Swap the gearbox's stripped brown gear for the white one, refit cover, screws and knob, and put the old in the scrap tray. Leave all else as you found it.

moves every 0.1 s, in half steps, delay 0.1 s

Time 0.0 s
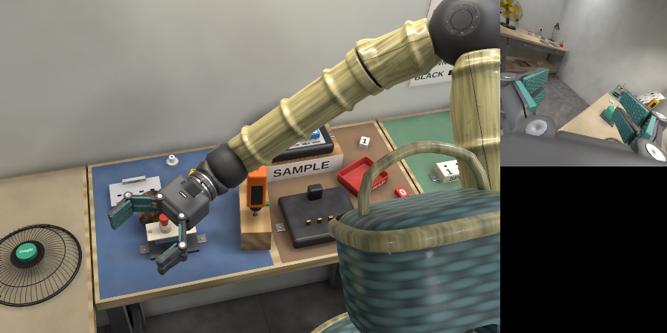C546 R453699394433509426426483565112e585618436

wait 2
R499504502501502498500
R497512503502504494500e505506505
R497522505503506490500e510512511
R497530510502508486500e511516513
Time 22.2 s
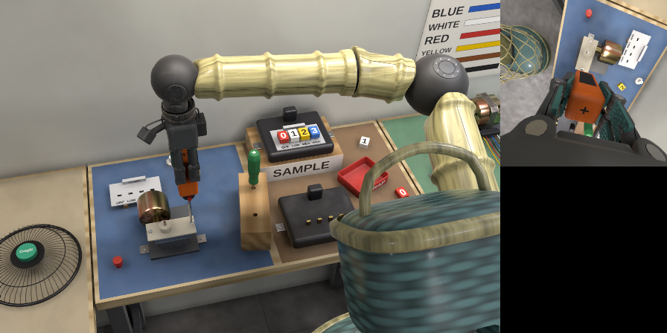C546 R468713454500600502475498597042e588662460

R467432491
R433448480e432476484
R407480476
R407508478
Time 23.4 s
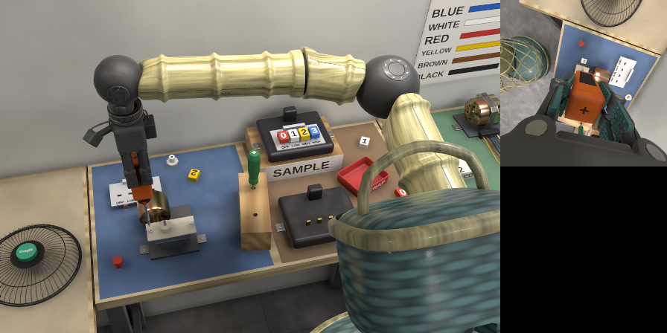C546 R445710449500600501475499597042e565660455

hold
R501508496502500501500
R499516496
R499520498
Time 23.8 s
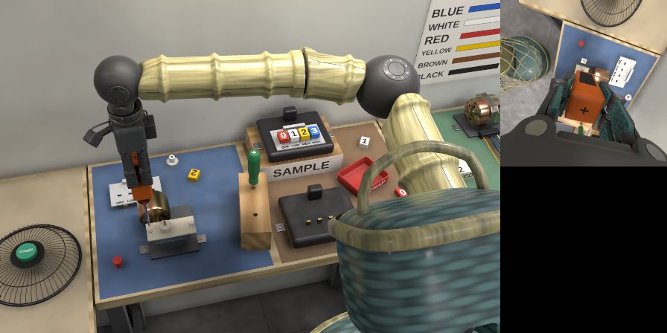C546 R445711448500600502475498597042e565661455

R498518499
R501516498
R501514498
R500514500
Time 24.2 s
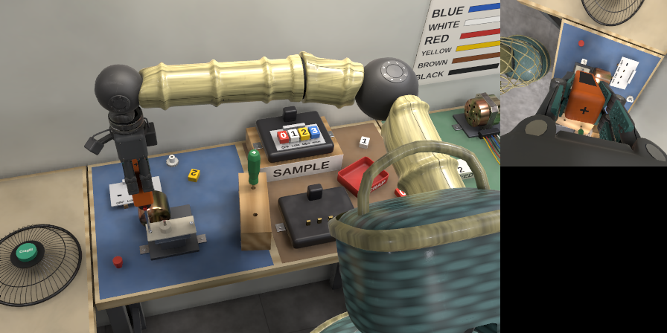C546 R445714448500600502475498597042e565662456

hold
hold
hold
hold
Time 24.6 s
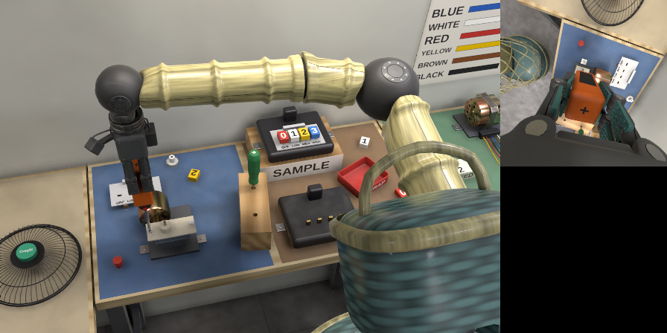C546 R445714448500600502475498597042e565662456

hold
hold
hold
hold
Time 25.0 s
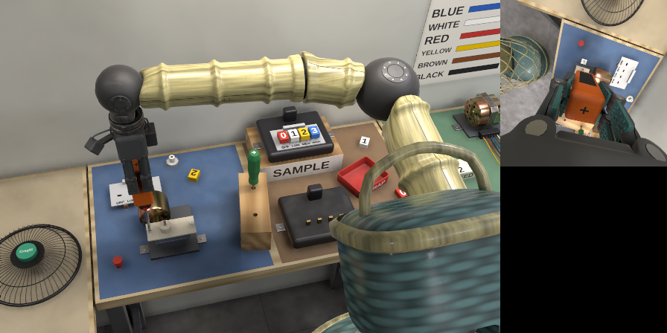C546 R445714448500600502475498597042e565662456

R500518500
hold
R499520502500500500500
hold
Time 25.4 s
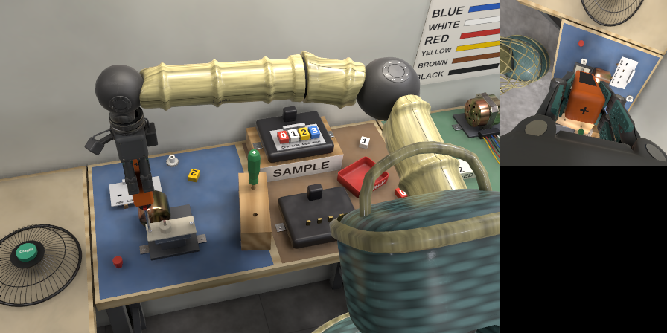C546 R445714448499600503475497597042e565662456

hold
R498522501
hold
hold
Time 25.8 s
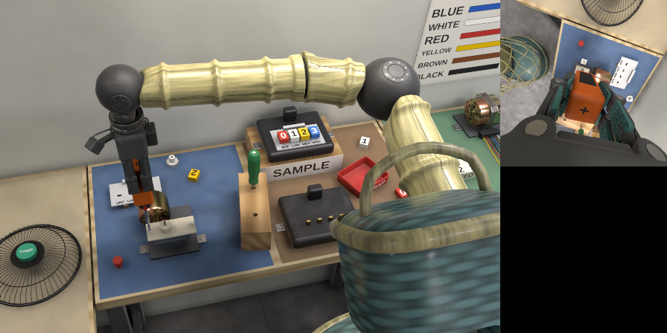C546 R445714448499600502475497597042e565662456

R499524502
R499526502
hold
hold
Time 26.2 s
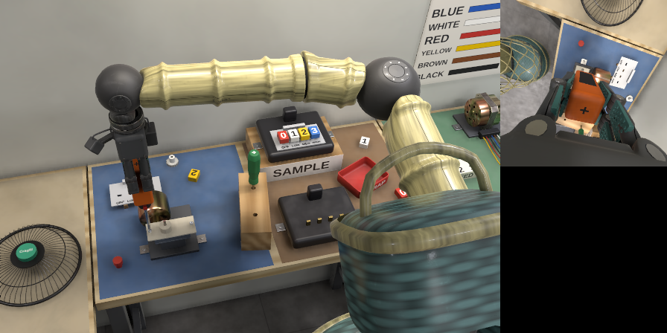C546 R445713448499600503475497597042e565662456

hold
hold
hold
hold
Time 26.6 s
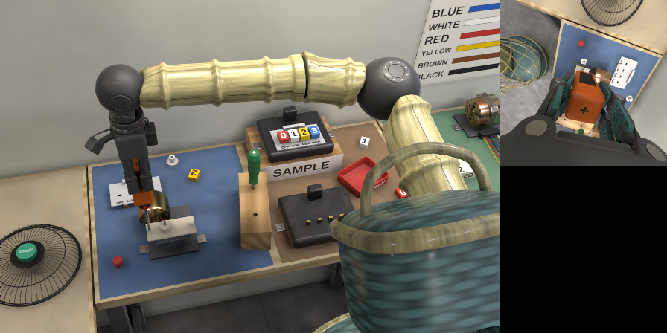C546 R445713448499600503475497597042e565662456

hold
hold
hold
hold
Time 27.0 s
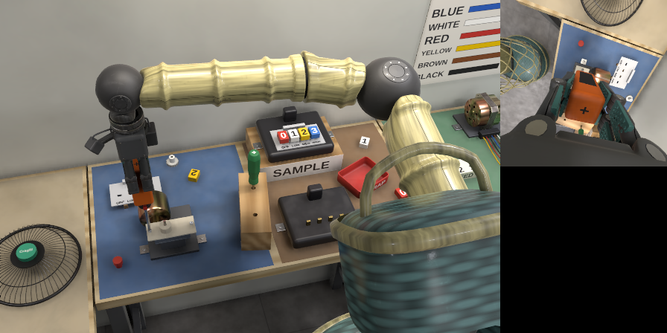C546 R445713448499600503475497597042e565662456

hold
hold
hold
hold
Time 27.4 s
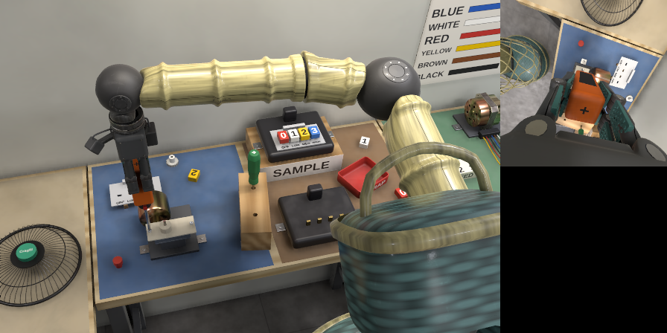C546 R445713448499600503475497597042e565662456

hold
hold
R498506501
R499486502500502500500
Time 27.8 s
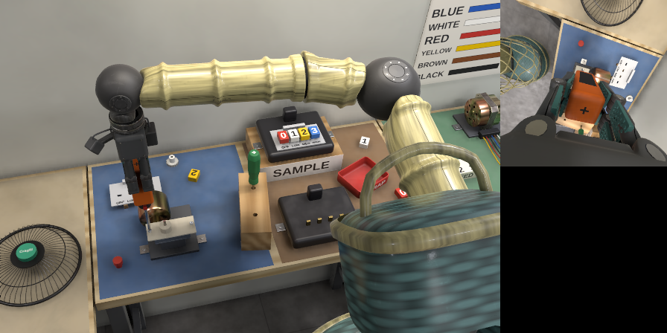C546 R445713448499600503475497597042e565662456

R506454502500508500500e505482495
R516426500500514500500
R526434503500524500500
R533458507500534500500
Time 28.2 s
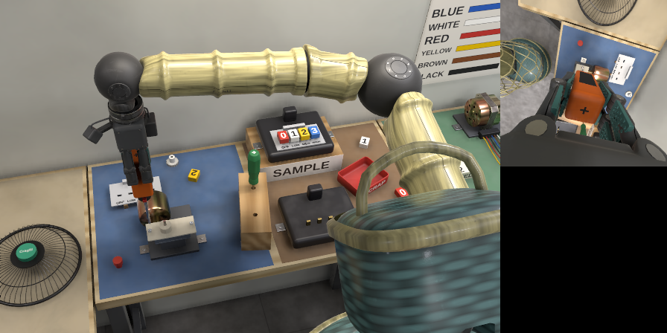C546 R447703448500600502483498598042e568656454

R535474509500538500500
R535476507500538500500
R536478505500538500500
R536480505500538500500
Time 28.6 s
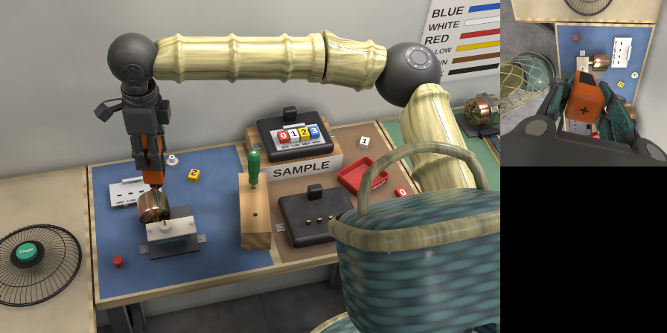C546 R455698450500600502511498599042e575651454

R537484508501536498500
R537484508501536498500
R538486506500538500500e535490501
R538490506500538500500
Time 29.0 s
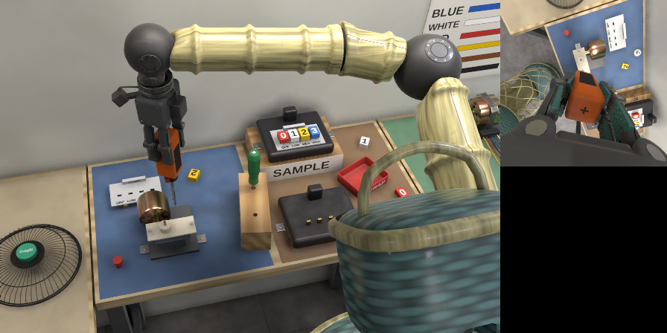C546 R463694452501600502538498593042e583647454

R539496508500538500500
R539496508500538500500
R540498506500538500500
R540500506500538500500
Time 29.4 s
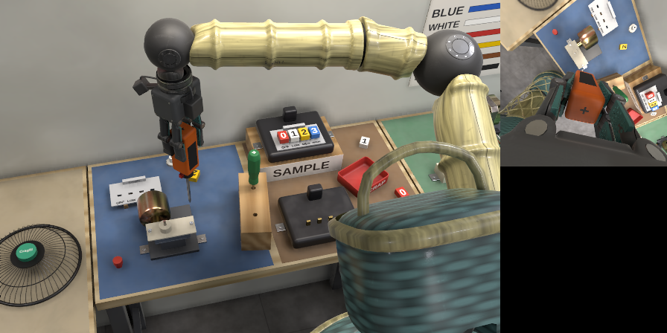C546 R471694454501600502563498578042e592645454

R539504508501536498500
R541506509501536498500
R540504506500538500500
R542506507500538500500
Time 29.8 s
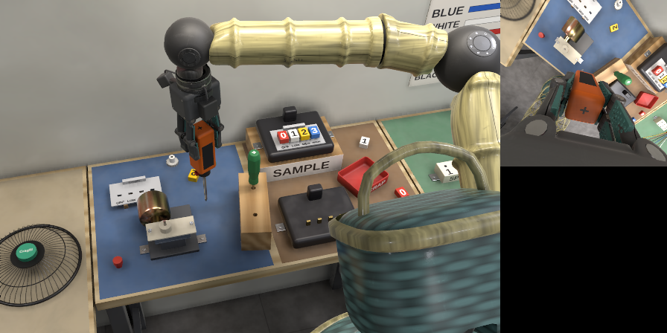C546 R480695455502600501582497558042e600643453

R542506507500538500500e537500499
R539506508500538500500
R539506508500536500500
R540506506500536500500
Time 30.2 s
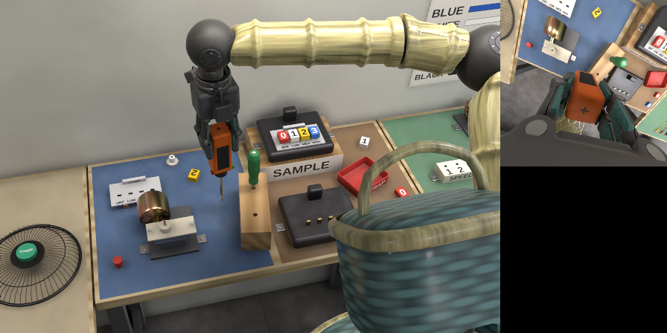C546 R489697457502600501595498532042e609642452

R540504506500538500500
R540504506501538498500
R539506508501538498500
R539506508500536500500
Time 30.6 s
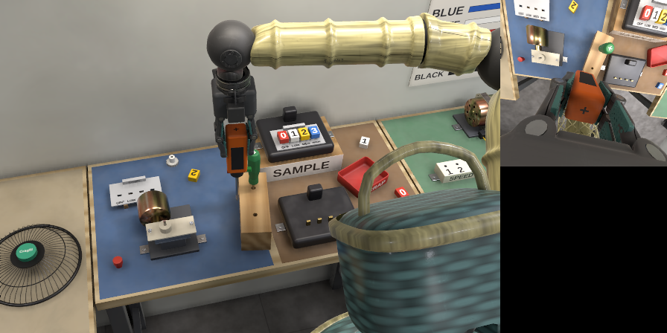C546 R497699459502600500600498504042e617640450

R538512506500534500500
R536520505500532500500e533510498
R524530504500522500500e522516504
R510534503500510500500e509514504
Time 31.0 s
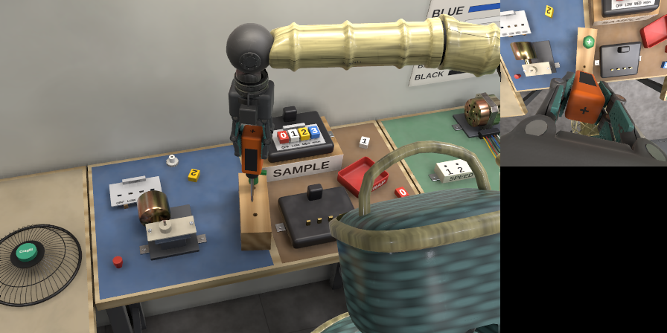C546 R505703460502600500598498480042e624642450

R502522501
hold
hold
hold
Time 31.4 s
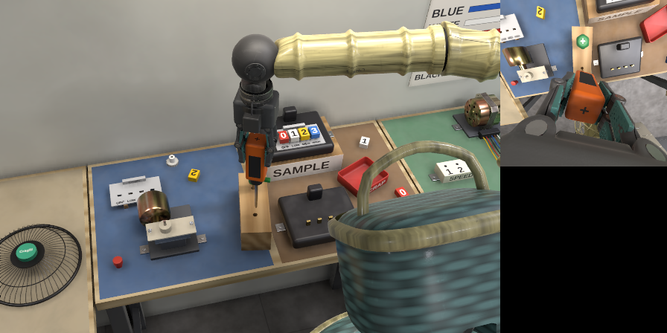C546 R506707461502600500597498478042e625643450

hold
hold
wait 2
R499496498500502500500
hold
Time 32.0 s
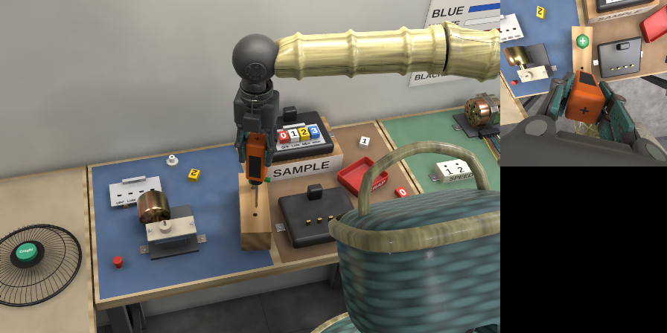C546 R506707460502600499597498477042e625643450

hold
hold
R498512499
R496524501
R496528501
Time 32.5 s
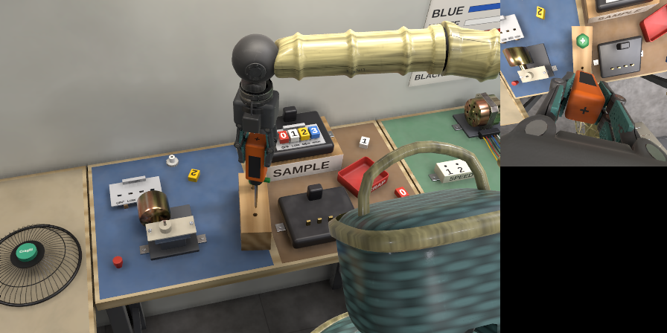C546 R506709460502600499597498477042e624644450

R498524499
R501522498
R500522500
R500534500
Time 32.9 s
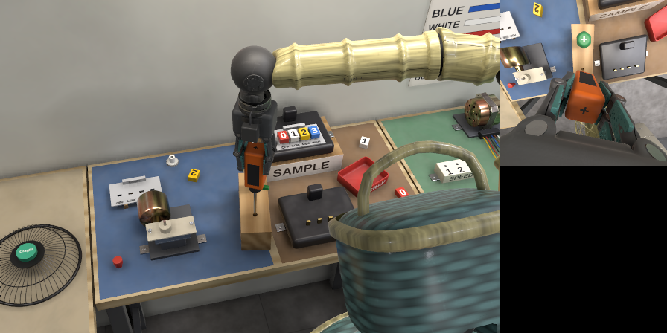C546 R505714460502600500597498477042e624646451

R498546499
R498552499
R501548498e497526512
R501538498
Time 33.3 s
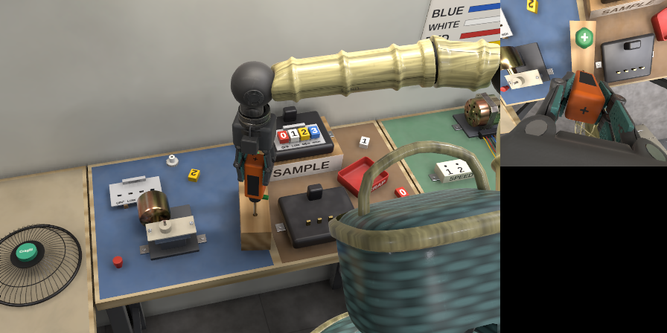C546 R505724461502600499597498477042e623650454

R501524498
R499510498
hold
R498498499498500499500
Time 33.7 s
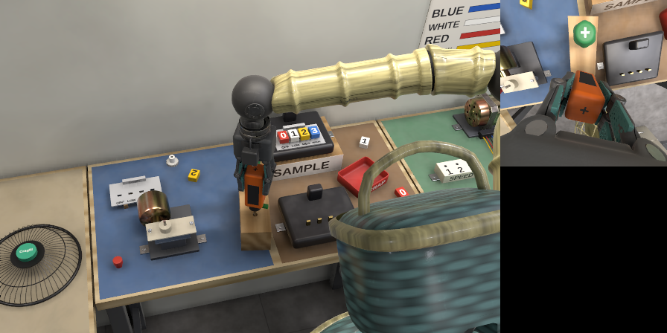C546 R505729461502600500597498477042e623652454

hold
R501498498498500499526
hold
hold
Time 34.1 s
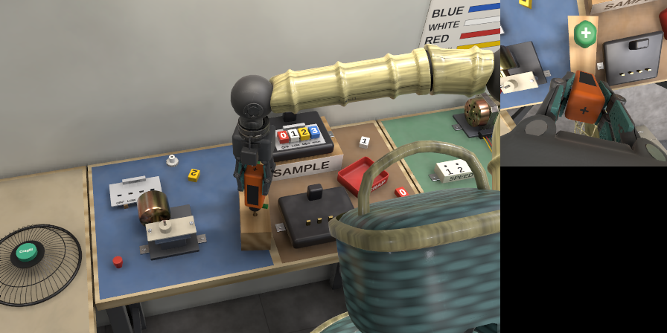C546 R505729461503600499597497477046e622652454

R500500500
R500502500502500501500
R499504498506500500500
R499504496513500497500
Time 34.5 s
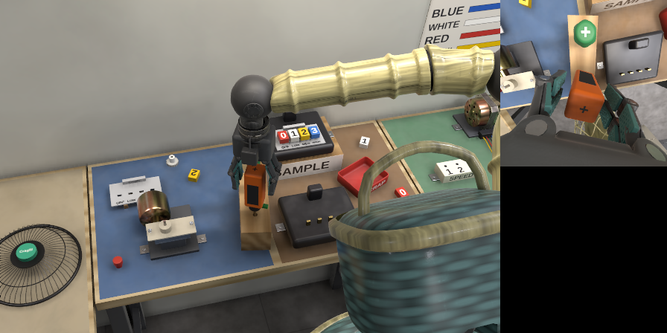C546 R505730461502600500597498477068e622651454

R498510493522500495500
R496514491530500495500
R496516491534500495500
R498518491537500493500
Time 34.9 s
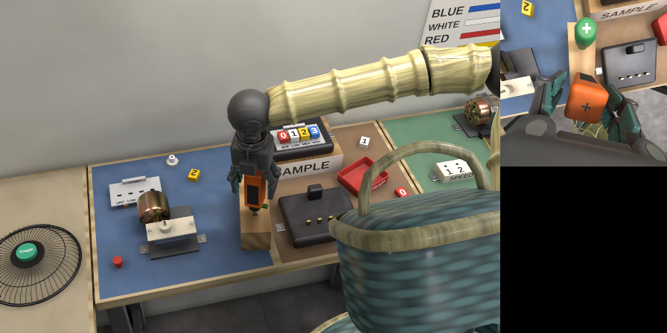C546 R505732459506598518597499476068e617645452

R499518496537500491500
R499520498537500491500e450474493
R500522500536500491500
R502524501535500493500
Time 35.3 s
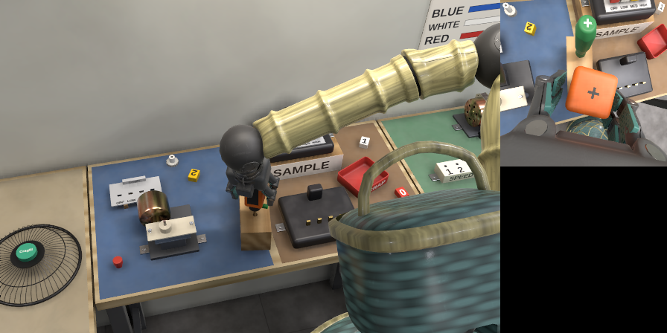C546 R505737458511589543597500476068e607639451

R501524502537500491500
R503526505537498491500
R502526507536498491500
R504524509531500492500
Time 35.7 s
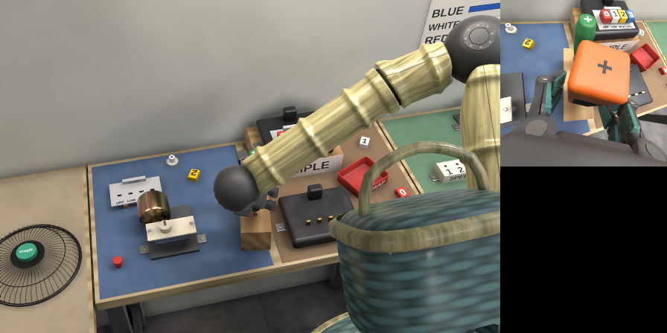C546 R506742459516574566597500477068e593636449

R502518507524500494500
R501512504517500496500
R502506501
hold
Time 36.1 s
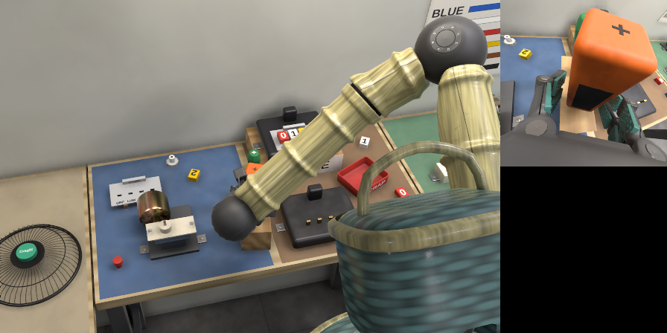C546 R506746461518562577597500476068e585637449

hold
hold
R493500502
R489500503
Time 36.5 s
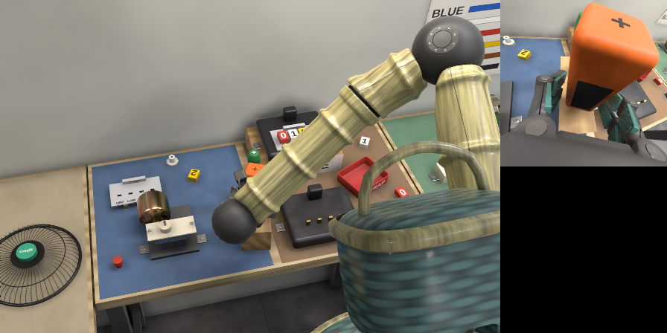C546 R506746461519562577597500476068e584637449

R487500503
R485500502
R485500502
R485500502
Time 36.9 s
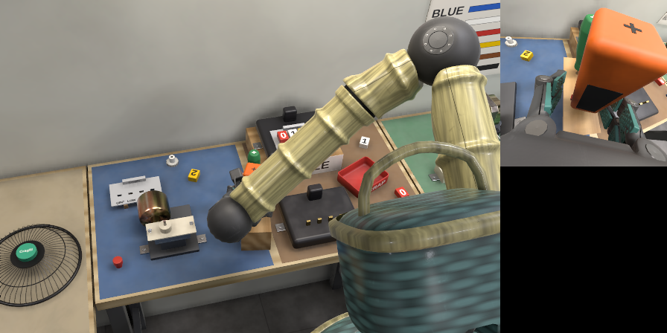C546 R503746461519562577597500476068e582637449

R491500502
hold
hold
hold
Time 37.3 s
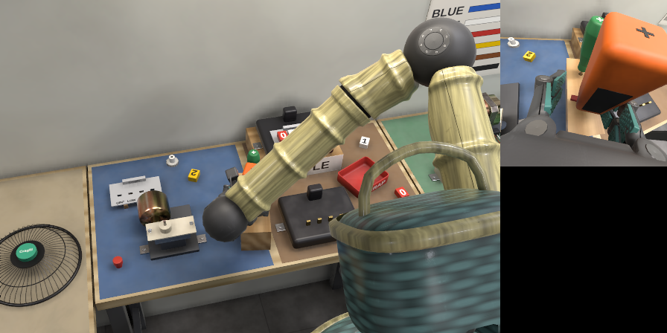C546 R502746462519562576597500476069e581637449

hold
hold
R499500498
R507494489
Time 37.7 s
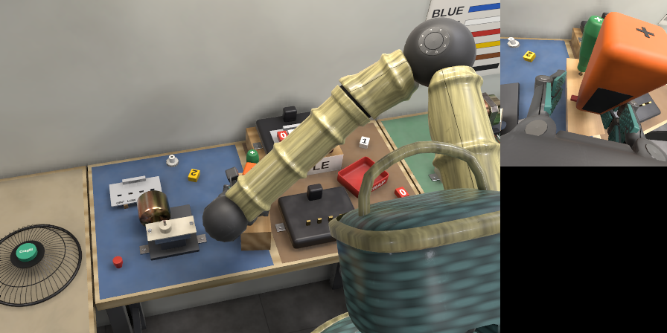C546 R502746462519562577597500476068e581637449

R512484476
R505468458
R492456444
R484452436499496498500
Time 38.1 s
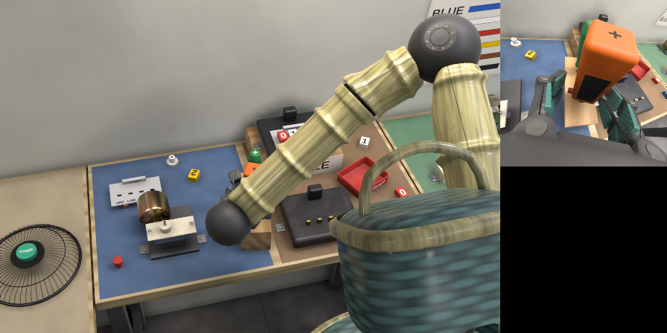C546 R503740454518562577597500477068e581633446

R484456434495488495497
R486470443492480492500
R489484456488472489500
R486492467487468486500
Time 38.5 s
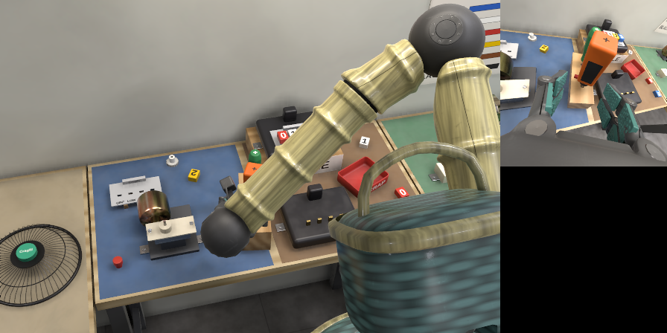C546 R500733441511565575599494491065e581627442

R484498473485468486500
R481500478485468488500
R477502486487468488496
R473504493487468488500
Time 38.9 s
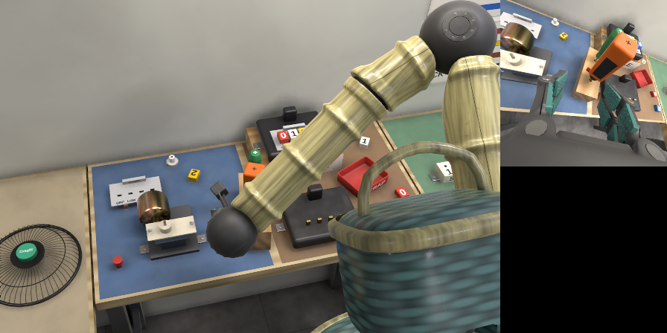C546 R496733437500571570597484516064e585626442

R469506498487468486495
R467508502487468486500
R466508504487468488500
R466508505487468488500
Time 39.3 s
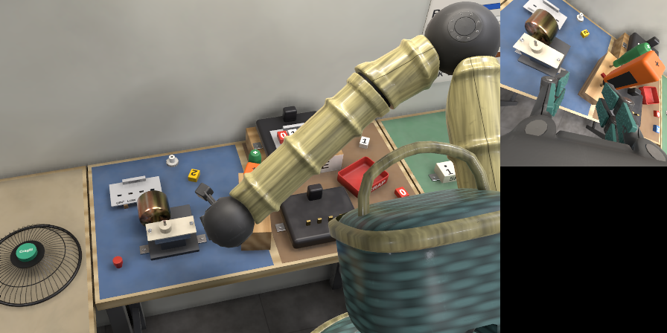C546 R489735437492578562589477540059e587628444

R467508508487468488496
R467508508487468488500
R467508508487468488500e511524515
R467510508487468488500
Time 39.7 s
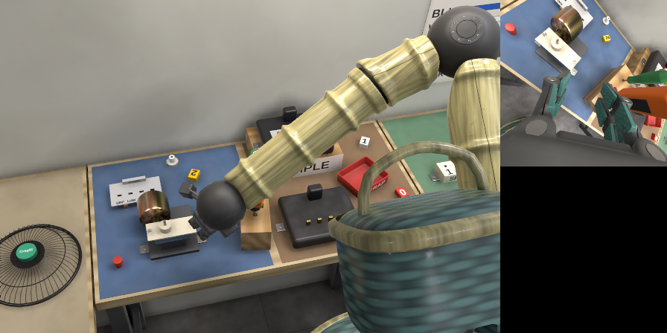C546 R481736438486585551574474562055e589631446

R468510510487468488497
R468508510487468488500
R468510510487468486500
R470510513487466486500
